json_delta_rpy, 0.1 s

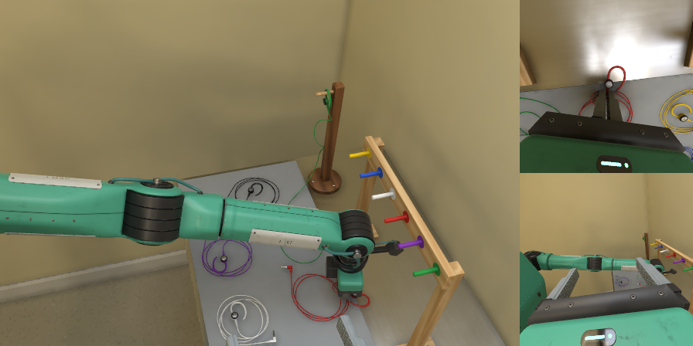R 582 -125 493, -1 99 -10, 99 0 -12, 110. L 815 162 15, 4 -1 -100, -29 -96 0, 4. Camera 491 -336 977, 18 67 -72, 97 -25 1

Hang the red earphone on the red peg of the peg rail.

{"right": {"position": {"x": 0.1, "y": -0.3, "z": -0.1}}, "left": {"position": {"x": -6.1, "y": -0.1, "z": 6.8}, "rotation": {"roll": 0.0, "pitch": -0.4, "yaw": 0.5}, "grip": 0.01}}
